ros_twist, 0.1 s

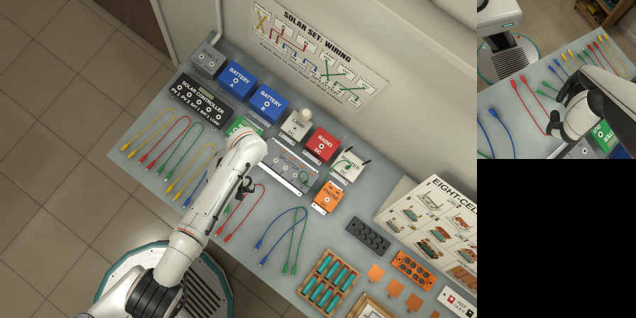R 586 121 94, 9 -50 -86, -55 70 -46, 10, tips 24 45 155, 25 90 157, 8 61 105, -14 57 94, -31 55 85. Base. Camera 496 43 1404, 12 11 -99, 71 -70 1

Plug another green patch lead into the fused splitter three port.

twist: {linear: {x: -0.039, y: 0.021, z: -0.056}, angular: {x: 0.38, y: 0.52, z: -0.12}}
gripper: {position: 0.009}
thumb: {thumb_x: 0.000, thumb_y: 0.000, thumb_z: 0.000}
index: {index_x: 0.000, index_y: 0.000, index_z: 0.000}
middle: {middle_x: 0.000, middle_y: 0.000, middle_z: 0.000}
ring: {ring_x: 0.000, ring_y: 0.000, ring_z: 0.000}
little: {little_x: 0.000, little_y: 0.000, little_z: 0.000}
cmd_vel: {linear: {x: 0.000, y: 0.000}, angular: {z: 0.00}}
